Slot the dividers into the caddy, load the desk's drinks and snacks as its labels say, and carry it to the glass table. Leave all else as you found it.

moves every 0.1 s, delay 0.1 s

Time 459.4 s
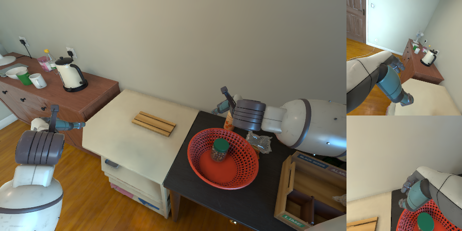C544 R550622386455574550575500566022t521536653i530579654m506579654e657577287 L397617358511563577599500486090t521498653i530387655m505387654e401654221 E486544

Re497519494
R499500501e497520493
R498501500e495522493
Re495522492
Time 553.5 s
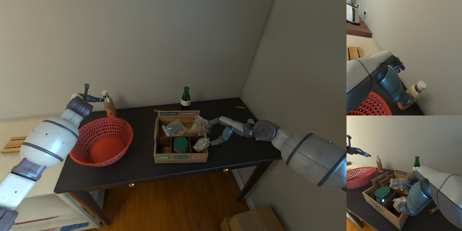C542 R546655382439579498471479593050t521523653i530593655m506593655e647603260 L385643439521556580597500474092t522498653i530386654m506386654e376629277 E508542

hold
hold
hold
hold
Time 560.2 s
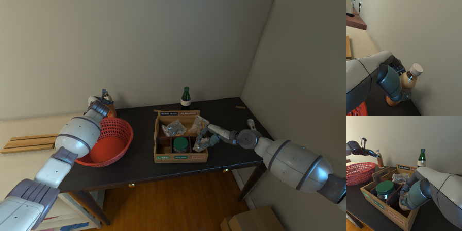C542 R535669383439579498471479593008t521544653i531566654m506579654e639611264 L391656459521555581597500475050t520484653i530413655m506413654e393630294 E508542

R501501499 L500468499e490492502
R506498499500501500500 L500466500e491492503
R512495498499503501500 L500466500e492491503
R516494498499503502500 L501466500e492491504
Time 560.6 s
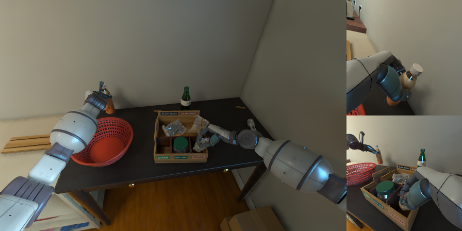C542 R537668383438579499472479594008t521544653i531566655m506579654e641610263 L391644459521555581597500475050t520484653i530413655m506413654e390627295 E508542

R518495498499503503500 L501465499e492491504
R518497498498503503500 L500467499t504482498e493491504
R518498499498504503500 L501467500e494491505
R518499500498505503500m500494498 L501466500e494490506
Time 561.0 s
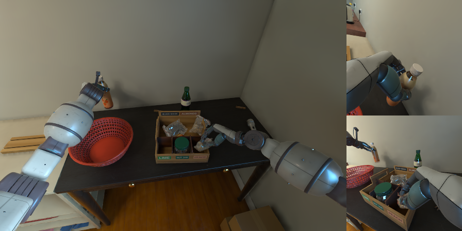C542 R542666382435576500476480595007t521545652i531566655m506579654e643609260 L391631459521555581597500475050t520484653i530413655m506413654e387623297 E508542

R518501499498505503500 L501469499e495491505
R518501499498505503500 L500479499e497494503
R517502499498505503500 Le499497502
R517503500498505504500
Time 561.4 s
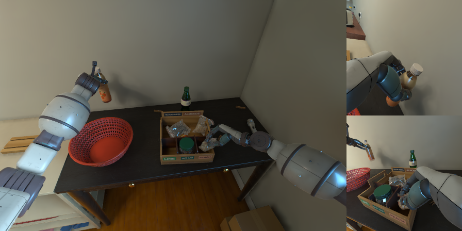C542 R548666382432573502483481597007t520545652i531566655m506578654e645609256 L391621459521555581597500475050t521484653i530413655m506413654e386621298 E508542

R517503500498504504500
R513503500498503502500 L501498500
hold
hold
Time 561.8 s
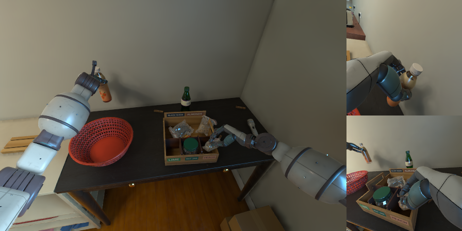C542 R552666382430571504486482597004t520546652i530564654m507578654e646610254 L391621459521555581597500475050t521484653i530413655m506413654e386621298 E508542

hold
hold
hold
L502497500
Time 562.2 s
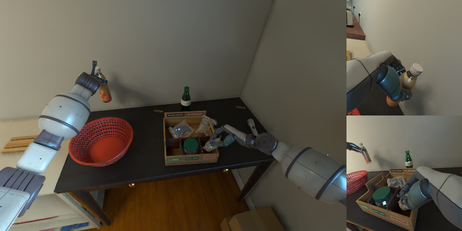C542 R552666382430571504486482597004t520547652i530564654m507578654e646610254 L392621459521555581597500475050t521484653i530413655m506413654e386621298 E508542

hold
R505503499 L502497499
L501498499
hold
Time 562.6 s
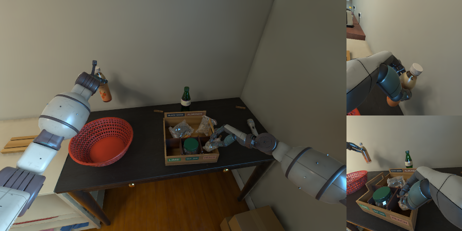C542 R552666382430571504486482597004t520547652i530564654m507579654e646610254 L392621459521555581597500475050t521484653i530413655m506413654e386621298 E508542

Lt504482498m500505499
hold
hold
hold
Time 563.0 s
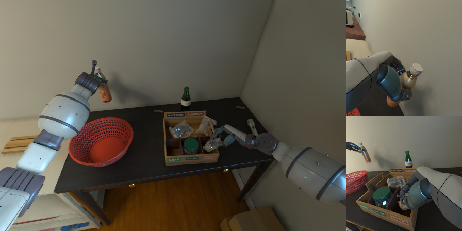C542 R552666382430571504486482597004t520547652i530564654m507579654e646610254 L392621459521555581597500475050t521484653i530413655m506413654e386621298 E508542

hold
hold
hold
hold
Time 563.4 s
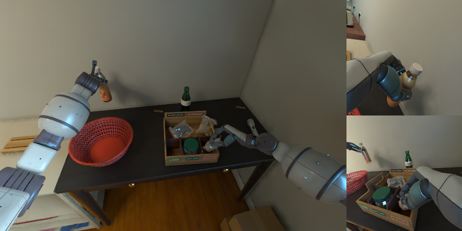C542 R552666382430571504486482597004t520547652i530563654m507578654e646610254 L392621459521555581597500475050t522484653i530413655m506413654e386621298 E508542

hold
hold
R504503500
hold
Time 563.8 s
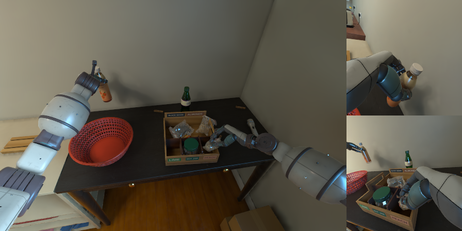C542 R552666382430571504487482597004t519546652i530563654m507578654e646610254 L392621459521555581597500475050t522484653i530413655m506413654e386621298 E508542

hold
hold
hold
hold
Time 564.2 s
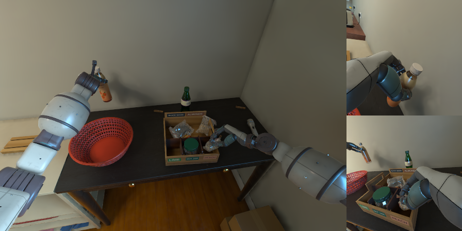C542 R552666382430571504487482597004t521546652i530564654m507578654e646610254 L392621459521555581597500475050t522484653i530413655m506413654e386621298 E508542

hold
hold
hold
hold
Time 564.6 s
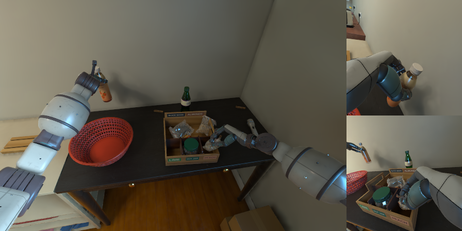C542 R552666382430571504487482597004t521546652i530564654m507578654e646610254 L392621459521555581597500475050t522484653i530413655m506413654e386621298 E508542

hold
hold
hold
hold
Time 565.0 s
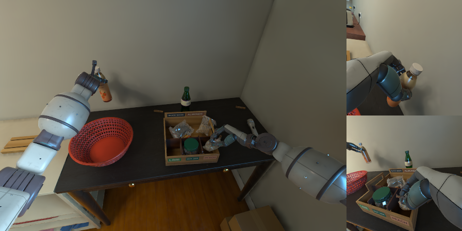C542 R552666382430571504487482597004t521546652i530564654m507578654e646610254 L392620459521555581597500475050t522484653i530413655m506413654e386621298 E508542

Ri499490496 Lt502482498m500504499
hold
hold
hold
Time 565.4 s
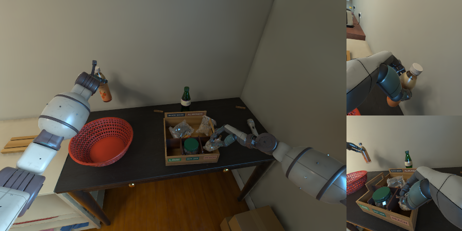C542 R552666382430571504487482597004t521546652i530564654m507578654e646610254 L392620459521555581597500475050t521484653i530413655m506413654e386621298 E508542

hold
hold
hold
hold
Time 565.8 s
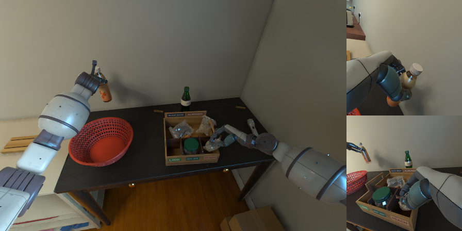C542 R553666382430571504487482597004t521546652i530564654m507578654e646610254 L392620459521555581597500475050t521484653i530413655m506413654e386621298 E508542

hold
hold
hold
hold
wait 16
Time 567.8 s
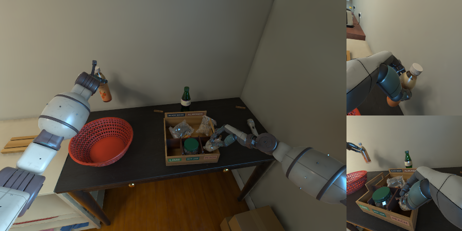C542 R553666382430571504487482597004t520547652i530564654m507577654e646609254 L392620459521555581597500475050t521484653i530413655m506413654e386621298 E508542

hold
hold
hold
hold
hold
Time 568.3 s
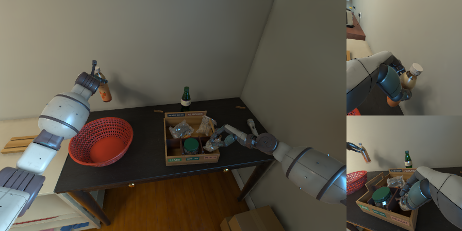C542 R553666382430571504487482597004t519546652i530564654m507577654e646609254 L392620459521555581597500475050t521484653i530413655m506413654e386621298 E508542

hold
hold
hold
hold
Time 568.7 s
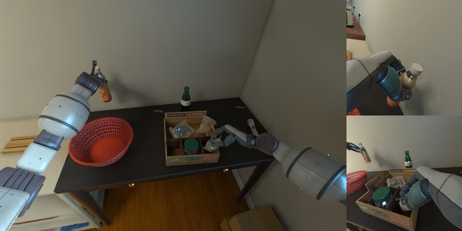C542 R553666382430571504487482597004t519546652i530564654m507577654e646609254 L392620459521555581597500475050t521484653i530413655m506413654e386621298 E508542

hold
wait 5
Rt504513496
hold
hold
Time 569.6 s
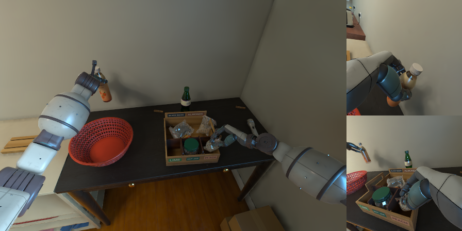C542 R553666382430571504487482597004t519546652i530564654m507577654e646609254 L392620459521555581597500475050t521484653i530413655m506413654e386621298 E508542

hold
hold
hold
hold
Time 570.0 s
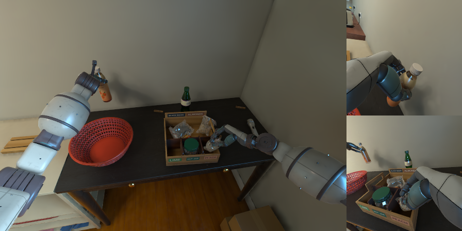C542 R553666382430571504487482597003t519546652i530564654m507577654e646609254 L392620459521555581597500475050t521484653i530413655m506413654e386621298 E508542

hold
hold
hold
hold
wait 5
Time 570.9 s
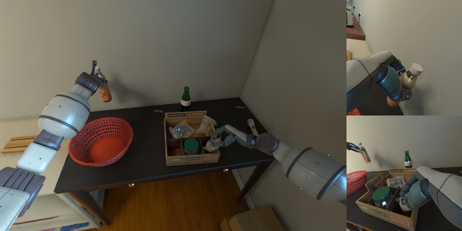C542 R553666382430571504487482598003t518547652i530563654m507577654e646609254 L392620459521555581597500475050t521484653i530413655m506413654e386621298 E508542

hold
hold
hold
hold
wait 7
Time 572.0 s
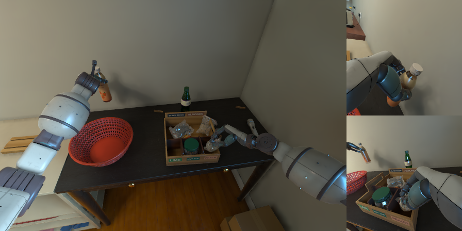C542 R553666382430571504487482598003t518547652i530563654m507577654e646609254 L392620459521555581597500475050t521484653i530413655m506413654e386621298 E508542

hold
hold
hold
hold
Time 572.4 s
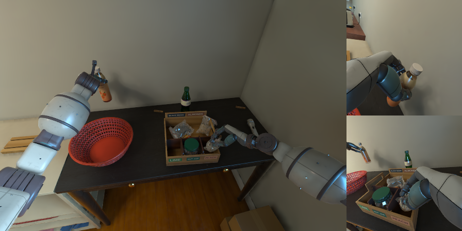C542 R553666382430571504487482598003t518547652i530563654m507577654e646609254 L392620459521555581597500475050t521484653i530413655m506413654e386621298 E508542

hold
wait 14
Lt504482498i499512497m500503500
hold
hold
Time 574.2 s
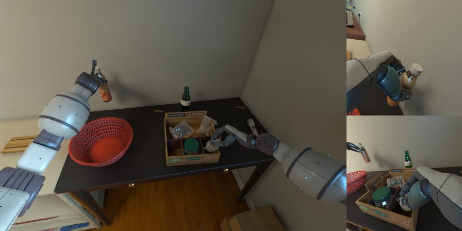C542 R553666382430571504487482598002t517547652i530563654m507577654e646609254 L392620459521555581597500475050t521484653i530412655m506413655e386621298 E508542

hold
Rm500496499
hold
hold
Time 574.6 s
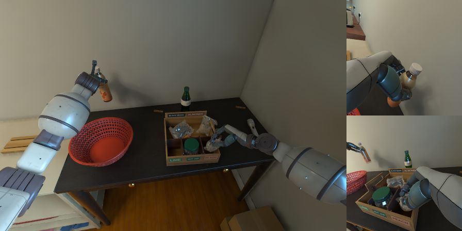C542 R553667382430571504487482598002t517547651i530563653m507577654e646609254 L392620459521555581597500475050t521484653i529412655m506413655e386621298 E508542

hold
hold
hold
hold
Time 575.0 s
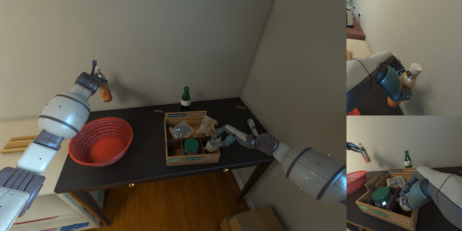C542 R553667382430571504487482598002t517547651i530562653m507576654e646609254 L392620459521555581597500475050t521484653i529412655m506413655e385621298 E508542

hold
hold
hold
hold
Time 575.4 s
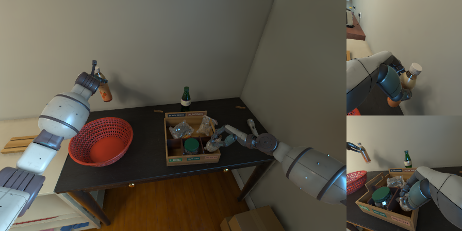C542 R553667382430571504487482598002t516547651i530562653m507576654e646609254 L392620459521555581597500475050t521484653i529412655m506413655e385621298 E508542

hold
Lt502482498m501504499
Ri499492497
hold
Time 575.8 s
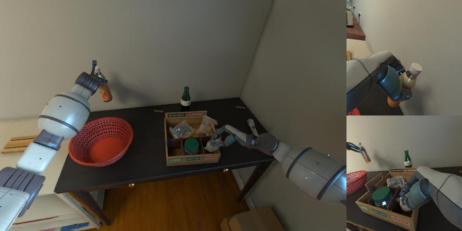C542 R553667382430571504487482598001t516547651i530562653m507576654e646609254 L392620459521555581597500475050t521484653i529412655m506413655e385621298 E508542

Rt507513496
Rm499496498
hold
hold
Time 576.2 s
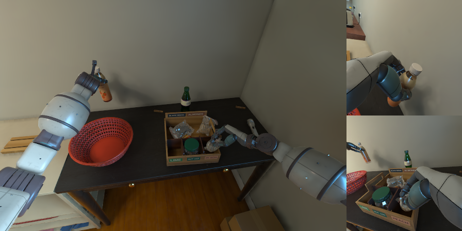C542 R553667382430571504487482598001t516547651i530561653m506576654e646609254 L392620459521555581597500475050t521484653i529412655m506413655e385621298 E508542

Rm500496499
hold
hold
hold
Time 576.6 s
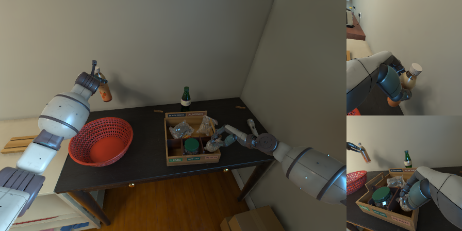C542 R553667382430571504487482598001t516547651i530561653m506576654e646609254 L392620459521555581597500475050t521484653i529412655m506413655e385621298 E508542

hold
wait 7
Ri500492497
hold
hold
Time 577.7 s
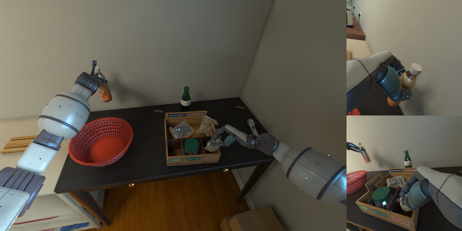C542 R553667382430571504487482598001t515547651i531560653m506576654e646609254 L392620459521555581597500475050t521484653i529412655m506413655e385621298 E508542

hold
hold
hold
hold
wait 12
